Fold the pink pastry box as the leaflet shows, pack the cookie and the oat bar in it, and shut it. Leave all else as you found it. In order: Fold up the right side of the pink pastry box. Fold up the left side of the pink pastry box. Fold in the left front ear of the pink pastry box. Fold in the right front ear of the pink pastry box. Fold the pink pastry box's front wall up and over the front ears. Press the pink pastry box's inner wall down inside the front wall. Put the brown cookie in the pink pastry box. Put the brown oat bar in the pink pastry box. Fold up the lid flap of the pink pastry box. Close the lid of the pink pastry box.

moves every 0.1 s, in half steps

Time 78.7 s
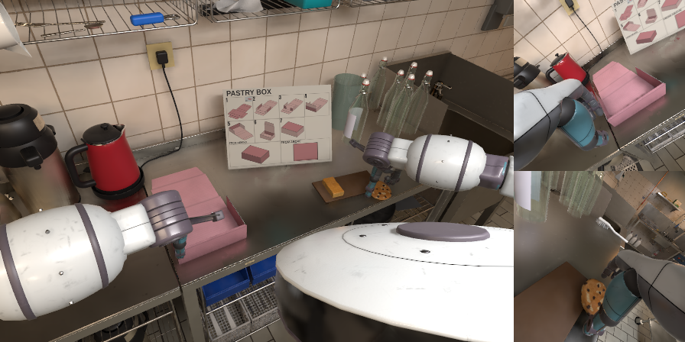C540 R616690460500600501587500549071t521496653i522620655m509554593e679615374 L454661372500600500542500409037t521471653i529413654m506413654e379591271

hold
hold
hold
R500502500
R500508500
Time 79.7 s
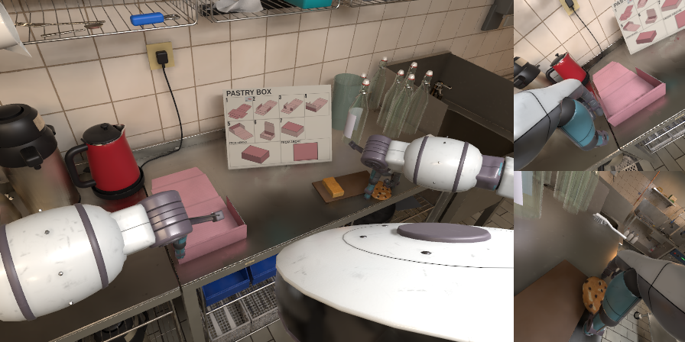C540 R617692460500600500589500546071t521496653i522620655m509554593e678616375 L454661372500600500542500409037t521471653i529413654m506413654e379591271

hold
hold
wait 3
R500500500500500500500t500502500i500497500
Rt500504500i500495500
Rt500504500i500495500
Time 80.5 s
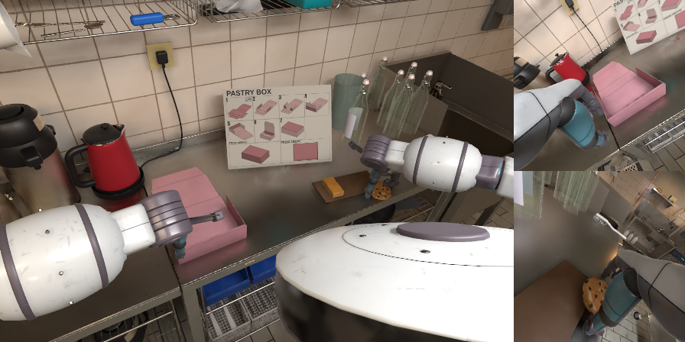C540 R617692460500600500589500546068t521497653i522617655m509554593e678616375 L454661372500600500542500409037t521471653i529413654m506413654e379591271

Rt500504500i500495500
Rt500504500i500495500
Rt500504500i500495500
Rt500504500i500495500
Rt500505500i500495500
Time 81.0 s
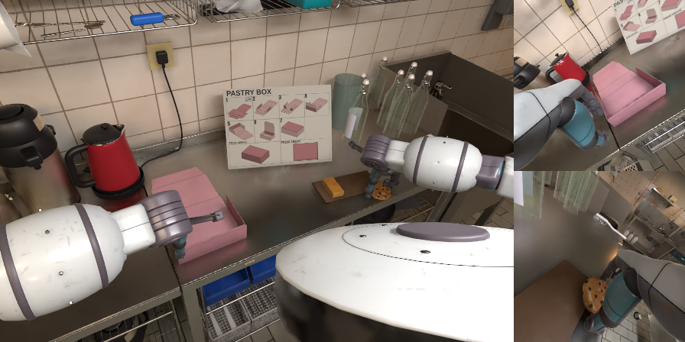C540 R617692460500600500589500546059t521502653i522609655m509554593e678616375 L454661372500600500542500409037t521471653i529413654m506413654e379591271

Rt500505500i500495500
Rt500501500i499500500
Rt500504500i500497500m500500499
Rt500507500i500493500m500500496
Rt500510501i501490500
